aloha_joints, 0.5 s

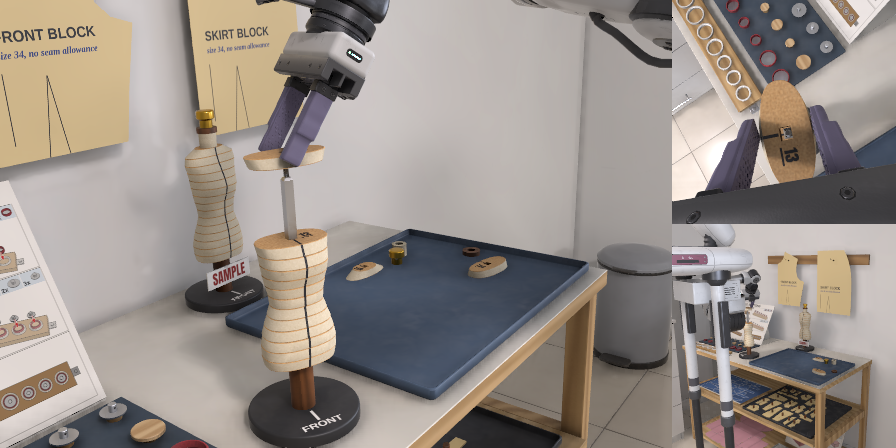R joints -100 106 78 109 104 95 -87, 598 423 1077, 11 53 -84, 98 -20 0, 45. Torso joints 629. Base. Camera 25 830 1213, 74 -61 -30, -65 -76 -5
[-1.737, 1.848, 1.357, 1.895, 1.814, 1.662, -1.514, 0.41, 0.629, 0.000, 0.000, 0.000]

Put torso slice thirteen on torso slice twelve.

[-1.741, 1.808, 1.414, 1.934, 1.868, 1.629, -1.550, 0.38, 0.629, 0.000, 0.000, 0.000]
